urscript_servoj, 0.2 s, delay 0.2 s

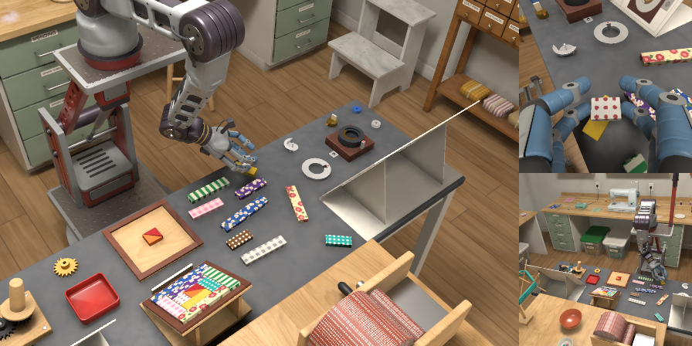R joints -7 75 135 -42 -74 65, 489 205 67, 40 69 -60, 87 -50 0, 32, tips 18 -24 146, 18 24 147, -18 26 147, -18 -26 147. Torso joints 614. Base. Camera 1393 -540 1200, -53 46 -72, 62 78 5
servoj([-0.1146, 1.3148, 2.3526, -0.7359, -1.2855, 1.1363])
rq_move(191)
set_thumb([0.018, -0.024, 0.146])
set_index([0.018, 0.024, 0.147])
set_middle([-0.018, 0.026, 0.147])
set_ring([-0.018, -0.026, 0.147])
set_torso([0.614])
set_base([0.000, 0.000, 0.0000])

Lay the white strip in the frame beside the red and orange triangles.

servoj([-0.0621, 1.3625, 2.4396, -0.5204, -1.4880, 1.1797])
rq_move(190)
set_middle([-0.018, 0.019, 0.145])
set_ring([-0.018, -0.020, 0.145])
